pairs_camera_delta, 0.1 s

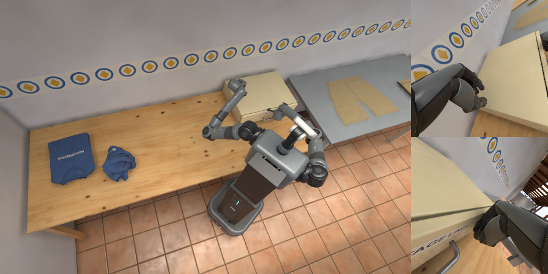R 627 -199 1888, 15 26 95, 67 -74 9, 0, tips 16 39 123, 24 49 124, 6 50 124, -13 52 121. L 260 -347 1701, 2 35 94, -53 80 -28, 17, tips 17 -30 123, 25 -64 125, 6 -64 124, -14 -64 121. Base. Camera 2379, 8 -49 -87

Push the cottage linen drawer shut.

R: position x=-4 y=-4 z=+3 rotation rx=-0.3 ry=+0.1 rz=-0.4 thumb thumb_x=+1 thumb_y=+3 thumb_z=-1 index index_x=+0 index_y=+1 index_z=+0 middle middle_x=+0 middle_y=+0 middle_z=+1 ring ring_x=+0 ring_y=+0 ring_z=+0 | L: position x=-1 y=-1 z=+2 rotation rx=-0.1 ry=+0.1 rz=+0.0 grip=-1 thumb thumb_x=+0 thumb_y=+0 thumb_z=+0 index index_x=+0 index_y=+0 index_z=-1 middle middle_x=+0 middle_y=+0 middle_z=+0 ring ring_x=+0 ring_y=+0 ring_z=+0 | base forward=+0 left=+0 turn_left=+0.0
